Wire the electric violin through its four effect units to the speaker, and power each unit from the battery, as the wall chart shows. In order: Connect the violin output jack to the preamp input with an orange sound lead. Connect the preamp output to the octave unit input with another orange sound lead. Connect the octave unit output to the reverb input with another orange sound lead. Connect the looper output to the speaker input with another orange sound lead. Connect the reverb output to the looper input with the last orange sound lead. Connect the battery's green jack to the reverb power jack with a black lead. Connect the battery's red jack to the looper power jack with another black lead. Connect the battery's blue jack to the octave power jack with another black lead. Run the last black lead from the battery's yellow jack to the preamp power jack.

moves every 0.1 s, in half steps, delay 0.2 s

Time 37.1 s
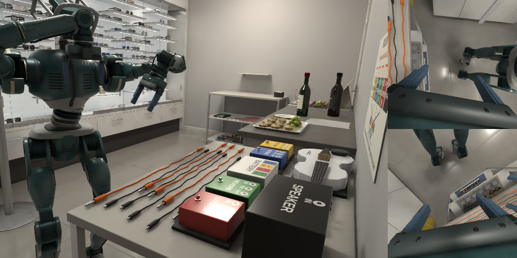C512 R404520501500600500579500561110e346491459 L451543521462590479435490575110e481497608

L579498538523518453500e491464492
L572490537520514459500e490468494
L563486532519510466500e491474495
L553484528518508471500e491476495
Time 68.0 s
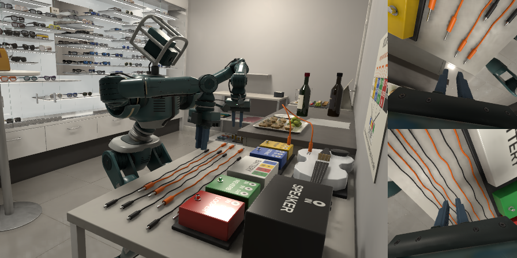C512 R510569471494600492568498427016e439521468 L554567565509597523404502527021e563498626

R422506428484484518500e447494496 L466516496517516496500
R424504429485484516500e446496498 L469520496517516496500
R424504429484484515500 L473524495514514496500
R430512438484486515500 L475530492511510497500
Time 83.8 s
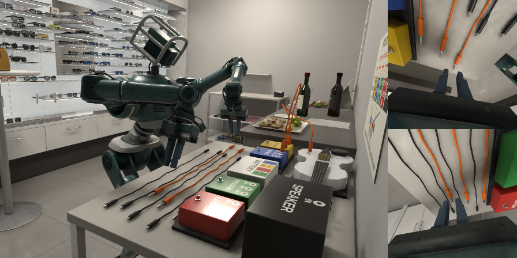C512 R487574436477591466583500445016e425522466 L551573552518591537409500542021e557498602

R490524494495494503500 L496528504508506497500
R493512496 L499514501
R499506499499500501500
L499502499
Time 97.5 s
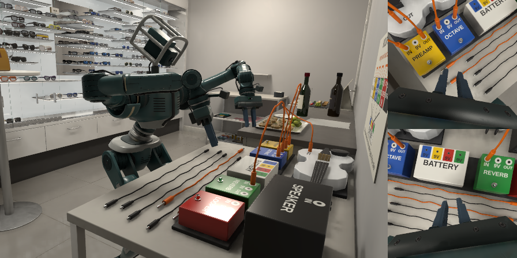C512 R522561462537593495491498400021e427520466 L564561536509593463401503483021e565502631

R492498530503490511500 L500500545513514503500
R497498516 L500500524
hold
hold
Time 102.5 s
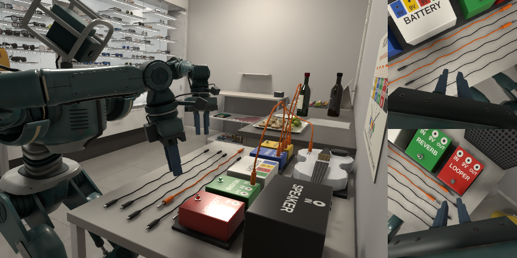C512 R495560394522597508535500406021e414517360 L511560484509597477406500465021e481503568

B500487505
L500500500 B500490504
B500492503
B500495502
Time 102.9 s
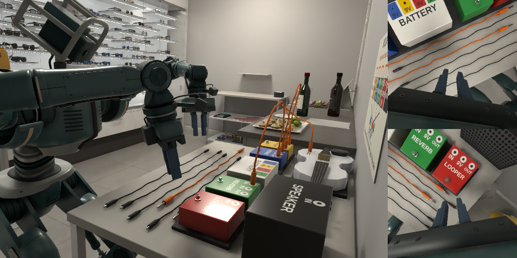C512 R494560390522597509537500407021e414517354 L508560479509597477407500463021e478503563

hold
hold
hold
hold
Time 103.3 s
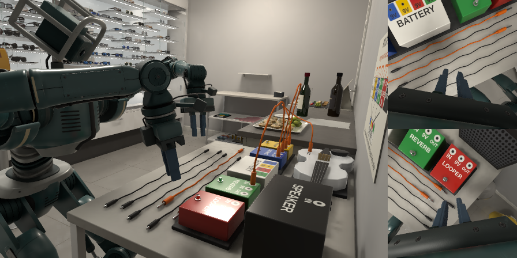C512 R494560388522597509538500407021e414517352 L508560478509597477407500463021e476503561

R499502504497498503500 L508502509503504500500
R499504510495494506500 L517506523508508499500
R498508520491488510500 L531512543516516500500
R496512526488484513500 L542514556520522499500
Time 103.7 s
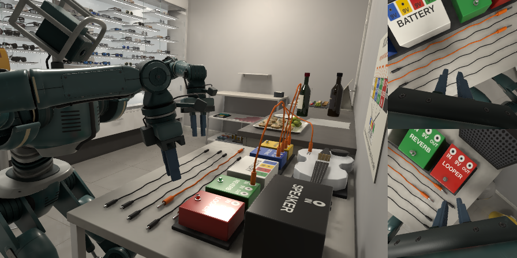C512 R494560389521597508538499408021e415517352 L508560478509597478407500464021e477503561

R498516530485482516500 L548516564523526499500
R496516531484482518500 L549516568525526498500
R495516533484480518500 L551516569527526497500e505502494
R495514533484480518500 L552516568525526498500e504500493
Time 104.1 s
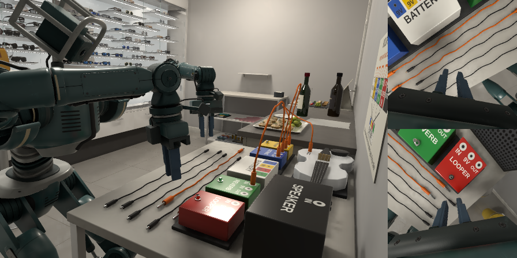C512 R493562394512599502548496412021e421515357 L517563489507599490402505478021e478506562

R495516533484480518500 L551516566525526498500
R496516534484482518500 L551516566525526498500
R496516534483480519500 L551516569525526498500
R496514531484480518500 L549516568524526497500
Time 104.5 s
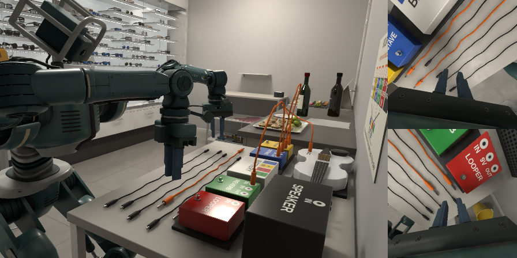C512 R492566401499600491561493421021e430514365 L528566503508599507400508499021e479507560

R495514533484480518500 L551516566525528496500
R496514534484480518500 L552514568527526497500
R496516534484480518500e533490556 L552514568525526498500e510520498
R496518531484482518500e528484559 L549518568525526498500
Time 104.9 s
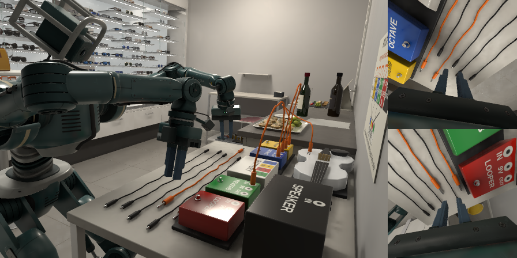C512 R492569408487597478573494432021e438513374 L539569518513597523402508520021e480509560

R496522529485484516500e525486557 L545524561523524499500
R497532524488484513500e521494551 L538530550520520499500e507524501
R498538520491488510500e519506541 L532538542515516498500e507534507
R500540516492490509500e519520530 L525542535513514498500
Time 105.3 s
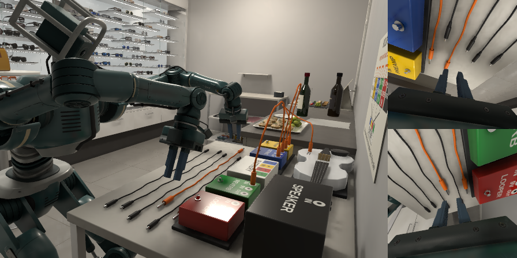C512 R491573415479591464582497443021e445511387 L550573532519591536408503539021e482513559

R499532510495494506500e512516519 L517532523510510498500
R499520507497496503500 L511520512
R500510503 L505510507503502500500
L503504503
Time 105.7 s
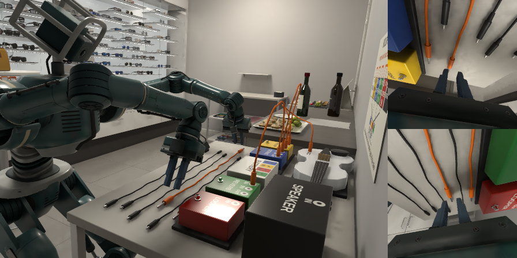C512 R490581418476587457586500450021e449514394 L556581539524587543413500549021e483518560

hold
hold
hold
hold
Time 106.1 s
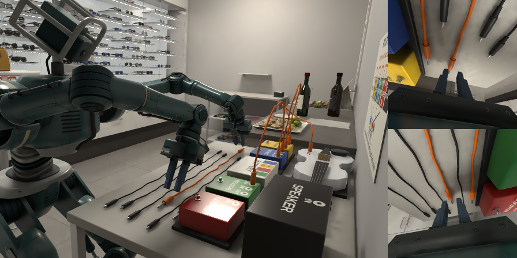C512 R490582418476587457587500450021e449514394 L557582539525587544413500550021e484519559

hold
R497506500 L500504497
R494512500 L502510494500502500500
R493520499 L505518491
R493524499 L504522493500502500500
R496526499 L502526494
R500524500 L500526497
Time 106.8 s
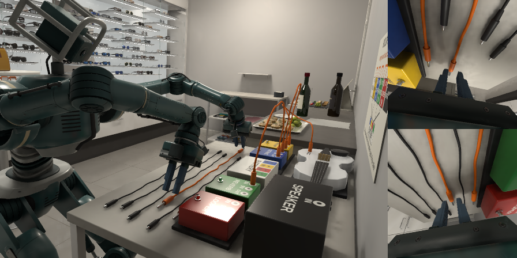C512 R489585418476587457587500450021e449515394 L557584538525587543414500550021e484520559

R501520501 L500520500
R500516500500498500500 L499514501
R500508500 L500506500
L500504500
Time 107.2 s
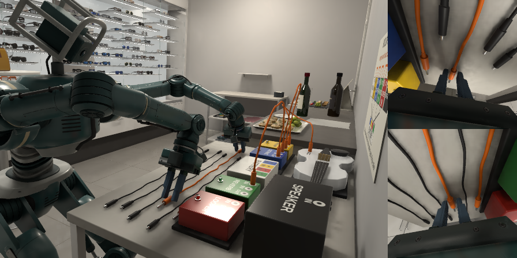C512 R489590418475587457587500450021e450518394 L557589538525587543414500551021e485522558

hold
R500504500500500500479 L500504500500500500479
hold
hold
hold
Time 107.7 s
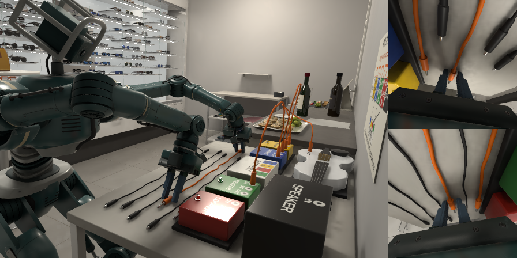C512 R489590418476587457587500451021e450518394 L557590538525586544414500551020e485522558

R503504497500500500500
R501496499 L501498499
R500484500 L501490499
R497462500501502499500 L497474497497500500500
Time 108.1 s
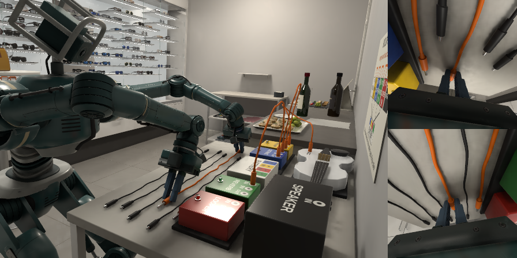C512 R489590419476587457587500451012e450518394 L557590538525586544414500551012e485522558

R491444498504508496500 L491460495496498502500
R484434491509514492500 L484454488493494502500
R479430487513518488500 L480450480489488503500
R476426482516522485500 L474448472485484505500
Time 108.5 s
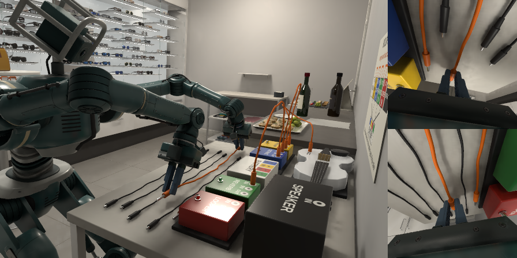C512 R488583418476588458586499449012e448514392 L556585537525587542414500550012e484520559

R476428482517526483500 L470450465481482507500
R476428479519526485500 L468452464481480507500
R476426479519524485500 L468450464481480507500
R476426479517524483500e440468453 L468450464478480507500
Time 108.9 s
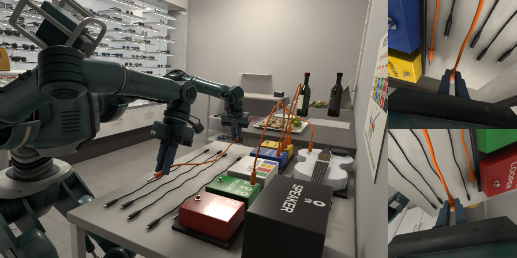C512 R483568415481594472576497436012e439506380 L551574532518592535409502541012e483516560

R476426479517526483500e441470458 L468448464478480507500
R479432479516526485500 L470450465481480507500
R483436477515526484500 L469450462481482507500
R494454473513524482500 L469456459479482506500
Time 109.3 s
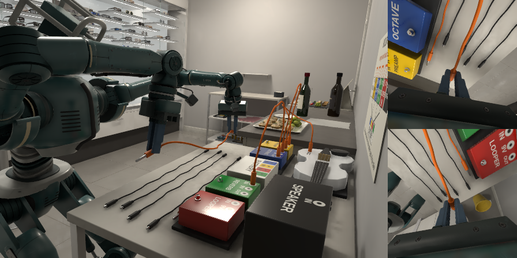C512 R478552410489599488563497422012e426499369 L544563524509597522404503526012e481513560

R507468468510526480500 L470462455478480504500
R518484465507526480500 L473474446479480503500e496488499
R522490463506526478500 L475484438480480501500
R523494462506526478500 L478488435480478498500
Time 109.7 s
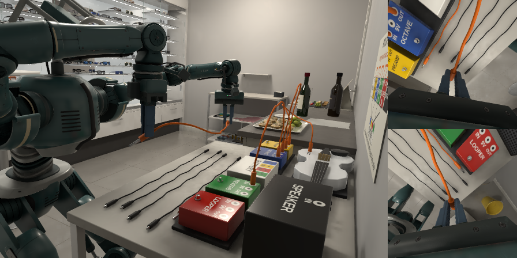C512 R477541405501600499547498412012e415498362 L537554515503600508401502512012e480510561

R525492463504526477500 L479492433481478497500
R525492463504526477500 L479494430480480496500
R523492462504526477500 L477492429479480497500
R525492460506528478500 L478492432479478497500
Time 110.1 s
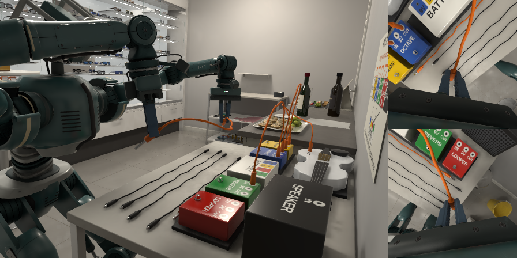C512 R482539397518598501528496404012e409500357 L532551502503600494400503496012e480509560

R523492462506528478500 L478492432479478497500e500492494
R525494463506526478500e475504489 L479492430480480498500
R528494463503524479500 L479490430481480497500
R543494463501524477500 L479492430480480496500
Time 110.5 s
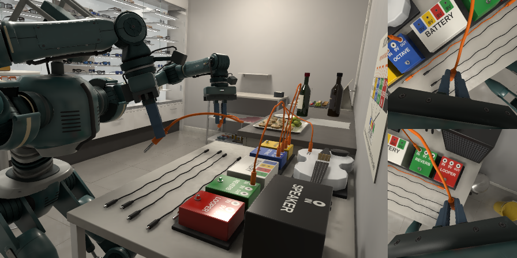C512 R487538388533594500507497400012e404502354 L527550487508598480402503479012e480508560

R559496467498524475500 L480492432478480494500
R576500469497522473500 L483494432478480494500
R588502471494520473500 L486496431480482493500
R593502470493520472500 L492500431480484490500
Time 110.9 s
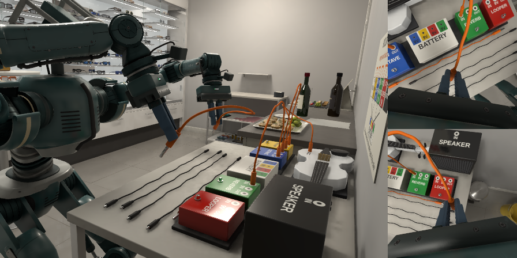C512 R496536381548587494489499401012e402503353 L522548472514594468407502464012e480507557

R595502472493520472500e545500521 L494502428478484489500e504488477
R592502472493518472500e545500524 L496502429478484489500
R592502472493518472500e547504526 L497500428479484487500
R585504474493512475500 L497500431479486487500
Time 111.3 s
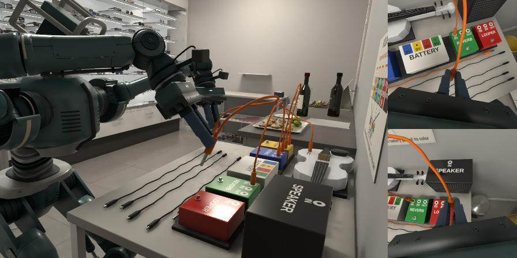C512 R515537374562576482474499403012e411504356 L519548457525587456412501452012e481505553

R577502477494508479500 L499500432479486487500
R570502479493504481500 L503502436478488486500
R564502482493500483500 L509504441479492484500
R561504482493500483500 L514504451479494484500
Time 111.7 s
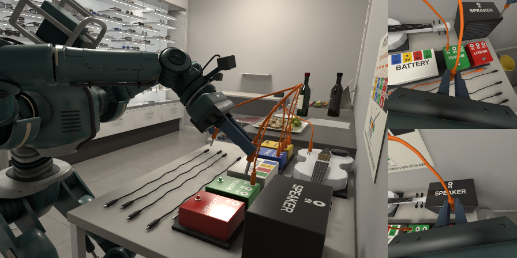C512 R533537369573563472464500407012e422506361 L519548442538576447418501443012e483503545

R558502482495500485500 L516504461481498486500
R544502486495500490500 L513504474485500490500
R528500493495500493500 L508502485490500494500
R513500498 L504498493
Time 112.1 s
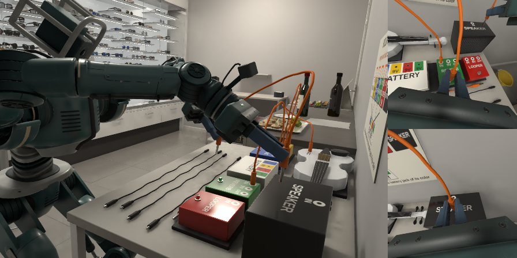C512 R547538364579553470464500407012e429510366 L521549431547563438421500439012e485504539

R504500498 L503498497
hold
hold
hold
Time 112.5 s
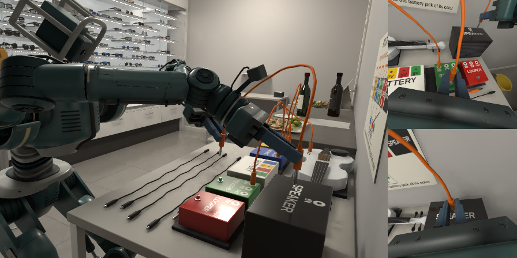C512 R550538363581550468464500407012e432512367 L522549429549559435421500439012e486506539

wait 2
R514502496 L500502500
R528504490 L500502497
R543508485 L500502494
R547508483 L501502493
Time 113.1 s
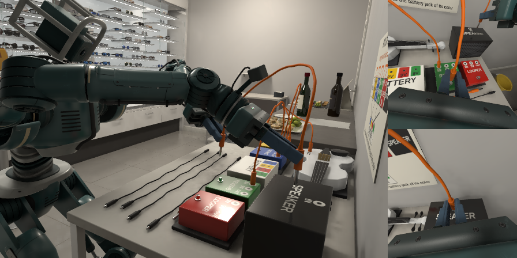C512 R551538363581550469464500407012e433512368 L522549429549559436421500439012e486506539

R535514488 L501504490500502500500
R518516495 L501504487
R505518497 L498504485500502497500
R501518499 L499504483500502497500
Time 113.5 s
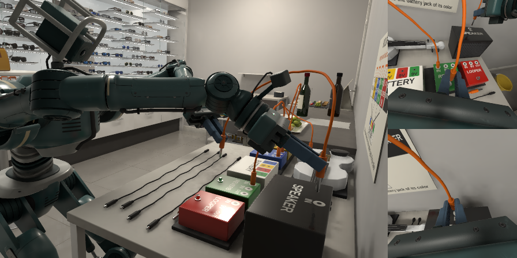C512 R560541360581550469464500407012e440517375 L522550427549559435420500440012e486506537

R500520500 L499506480500502500500
R500522500 L499506480500502500500e500498482
R499524499 L497506482500504500500e500498484
R499524499 L499506483e502500486
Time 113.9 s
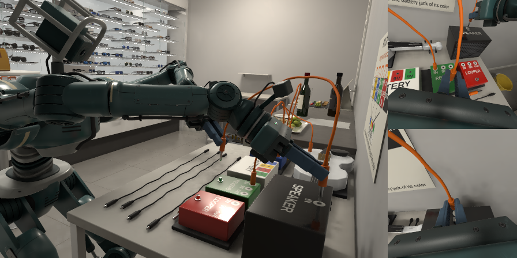C512 R561545360581550469464500407012e441519375 L522551424548558435419500441012e487507534

R500526500 L499504486
R500532500 L499506486500502500500
R501536499 L501506487
R500538500 L502504491
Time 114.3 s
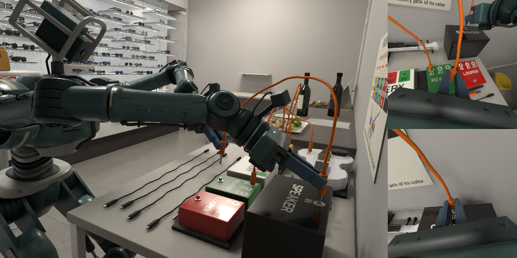C512 R561548360581549468464500407012e441521374 L521552420547558434418500442012e487507530

R500542500 L501502493
R501544499 L502504494
R500530500
hold
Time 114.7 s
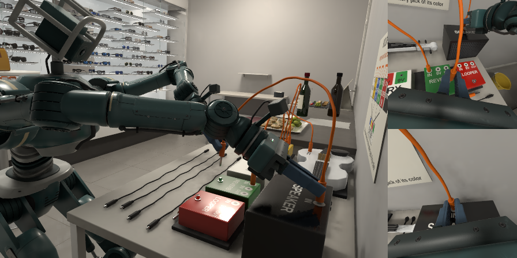C512 R561552360582548468464500407012e441522374 L521553418547558433418500443012e487507529

L503502497
hold
hold
hold
L504502498
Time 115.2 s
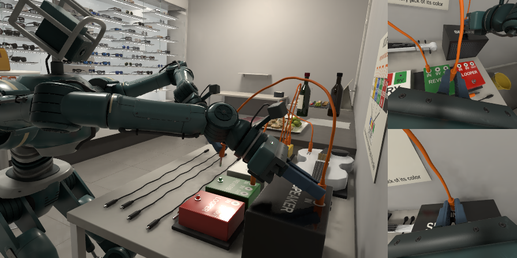C512 R561553360582547468464500407012e441523374 L521553418547558433418500443012e487507528

L505504497
L504504498
hold
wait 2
R500514500
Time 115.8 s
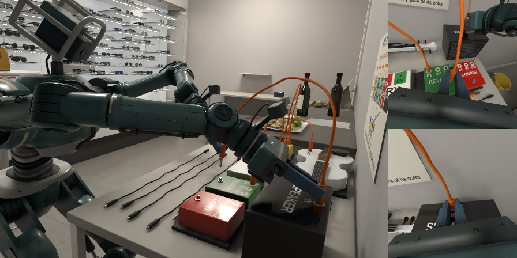C512 R561553360582547468464500407012e441523374 L521553418547558433418500443012e488508528

R500502500
R500498500
R500496500
hold
hold
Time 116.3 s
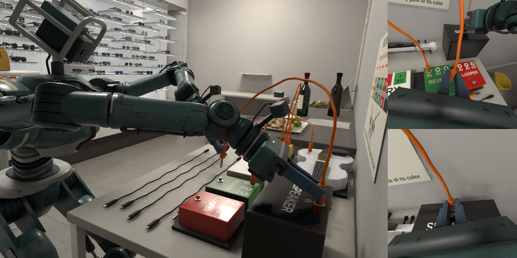C512 R561553360581550469464500407012e441522374 L522554418546559433418500443012e488508528

hold
R500496500500500500510 L500500500
R500496500500500500509
hold
hold
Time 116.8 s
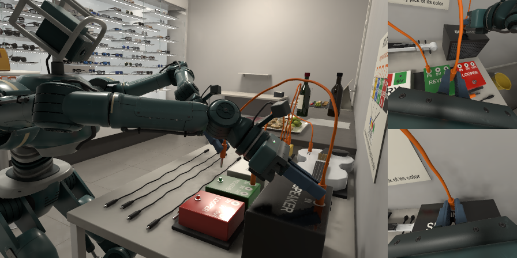C512 R561552360581550469464500407015e441522374 L522553418546558434418500443012e488508528

hold
R493498502502500504500 L498500496
R485494505505500510500e493482499 L497502492
R469488508507500517500 L494504486499500499500
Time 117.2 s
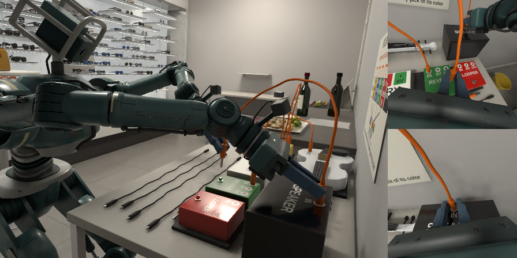C512 R561552360580550469464500407021e441522374 L522553418546558433418500443012e488508528

R454484510508498524500 L490504481
R434480505507494522500 L488506471497500497500
R418478496507490517500 L487508464497500497500
R406478486506488514500 L484508461497500497500
